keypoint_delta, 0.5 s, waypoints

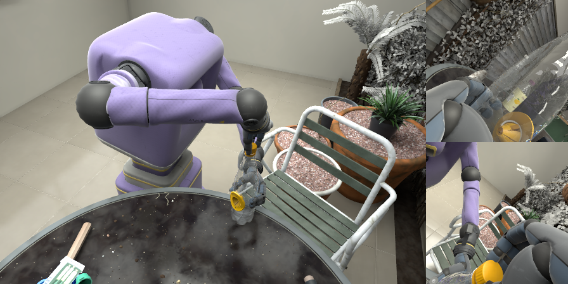R 109 496 601, 0 100 0, 49 0 87, 21, tips 16 18 105, 26 55 107, 7 55 107. L 99 685 596, -70 7 -71, -71 1 70, 58, tips 17 -5 106, 26 -79 107, 7 -79 107. Camera 1515, 1 63 78, 100 -2 0

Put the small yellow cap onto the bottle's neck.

R501502500495499531506500473t508534487i500479490m500487495 L500500500510500490489500511t502475498i500520498m500510500
